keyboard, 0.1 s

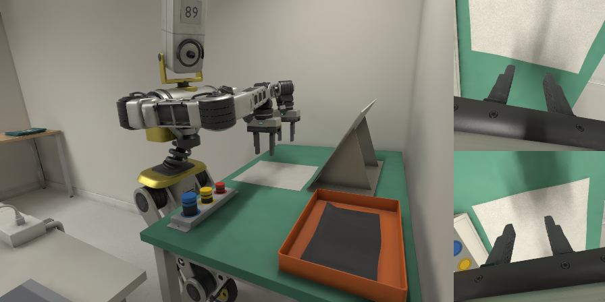R 119 244 886, 0 100 0, -85 0 53, 45. L 236 243 1072, 0 100 0, -85 0 53, 43. Base. Camera 366, -2 25 97, 100 7 0

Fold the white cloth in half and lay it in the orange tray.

R> f6 L> f6
